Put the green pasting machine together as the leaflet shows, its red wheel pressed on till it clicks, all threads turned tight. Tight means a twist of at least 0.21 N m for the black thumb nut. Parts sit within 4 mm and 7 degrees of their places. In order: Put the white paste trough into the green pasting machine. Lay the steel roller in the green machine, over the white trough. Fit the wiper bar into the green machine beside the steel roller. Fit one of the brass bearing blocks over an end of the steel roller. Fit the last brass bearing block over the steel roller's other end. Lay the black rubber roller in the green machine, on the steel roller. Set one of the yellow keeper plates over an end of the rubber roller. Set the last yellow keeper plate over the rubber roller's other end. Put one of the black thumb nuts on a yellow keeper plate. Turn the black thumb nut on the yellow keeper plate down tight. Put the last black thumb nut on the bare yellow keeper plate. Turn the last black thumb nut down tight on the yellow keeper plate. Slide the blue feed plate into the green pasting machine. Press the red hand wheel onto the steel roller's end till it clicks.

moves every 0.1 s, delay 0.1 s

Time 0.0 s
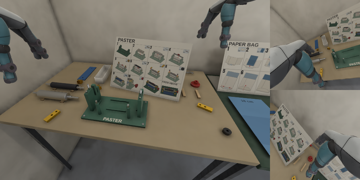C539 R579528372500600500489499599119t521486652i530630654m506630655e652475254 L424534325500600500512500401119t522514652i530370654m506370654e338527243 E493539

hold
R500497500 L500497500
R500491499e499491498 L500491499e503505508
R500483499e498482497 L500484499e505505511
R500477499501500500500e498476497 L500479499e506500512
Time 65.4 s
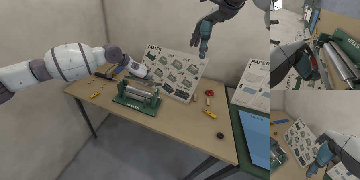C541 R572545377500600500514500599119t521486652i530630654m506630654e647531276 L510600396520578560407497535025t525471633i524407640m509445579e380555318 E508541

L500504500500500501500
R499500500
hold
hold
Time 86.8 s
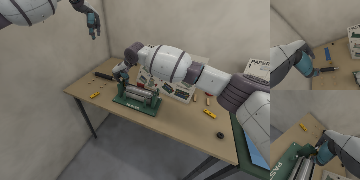C541 R481610400514598513412506548013t522536652i524581654m509556579e589561316 L441545431500600500486500401026t522474653i522409654m509446592e375522314 E508541

Lt500494499i500507499m500500499
Lt500501500i500500501m500500501
Lt500497500i500503500m500499500
Lt500502501i500498501m500500501
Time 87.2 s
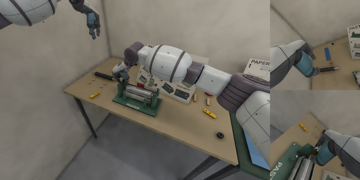C541 R481610400514598513412506548013t522536652i524581654m509556579e589561316 L441545431500600500486500401023t522472652i522412655m508446592e375522314 E508541

R500499500 L500501500
R500490500 L502508504501495499500
R500478500 L504518508501489498500
R500468500 L506531513501481497500
R502464500500501500500t499499500i499501500m500499505 L508542517502475496500
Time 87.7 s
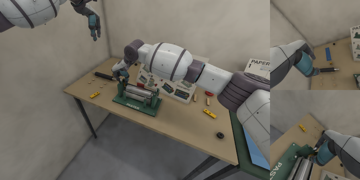C541 R481605399514598514412506548013t522535652i524581654m509556579e590559317 L442549432501600501494501400025t521473653i522411655m508446593e376523315 E508541

R515461497500506501500t500498501i499502501m500500507e515477498 L510549521502471495500
R531459494500511502500m500500507 L510552523502468494500
R546461490500516504500m500500504 L511553522502467494500e529517519
R553466488499519505500t500499500m500500503 L512554522501467494500e535518521
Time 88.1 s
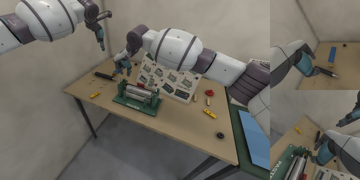C541 R488589398514598513416505555015t521534653i523583655m509555585e596550315 L446569441508600504535501406025t521473653i522411655m508446593e384530321 E508541

R555468487499521504500m500500503 L512553523501467494500e542521522
R555469487499521504500 L511555523500468494500e546524521
R554468488500521504500m500500503 L509552521500470494500e547523519
R555472487499521504500m500500503 L508552517500473495500e546525516
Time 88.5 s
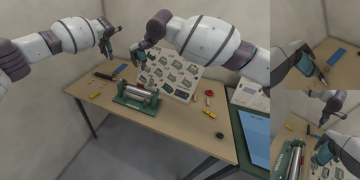C541 R510574392510599509436499577016t521533653i523583655m509555588e615545306 L451591451515598510574496433025t521473653i522411655m508446593e400539330 E508541

R555468487499521503500 L507542513500480496500e538520511
R555468487499521503500m500500502 L504535508500488498500
R554468486499520503500m500499502 L501527503501494499500
R554469487498520503500e527485474 L500522500
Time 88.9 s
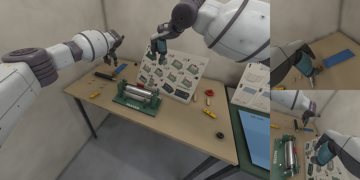C541 R533561387506600506463497593016t521533653i523583655m509555591e631539294 L454610457518597514590490458025t521473653i522411655m508446593e416548335 E508541

R555469487498521503500e524483475 L499511500
R555470487497521502500e521482476 L499504500
R553473488497520502500
R548476489498518502500
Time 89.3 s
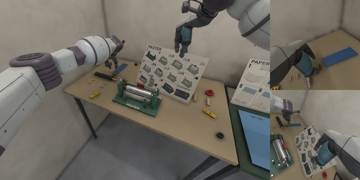C541 R557549381502600502493498600016t521533653i523583655m509554593e642533283 L454616457518597515591490460025t521473653i522411655m508446593e417551335 E508541

R534492492499513501500 L500502500
R518505497499507500500
R506509500
hold
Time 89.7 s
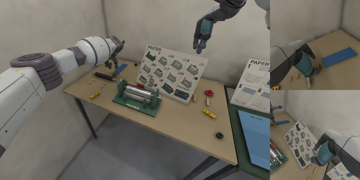C541 R572545377499600501513499599016t521533653i523583655m509554593e647532277 L454617458518597515591490459025t521473653i522411655m508446593e417552335 E508541

hold
hold
hold
hold
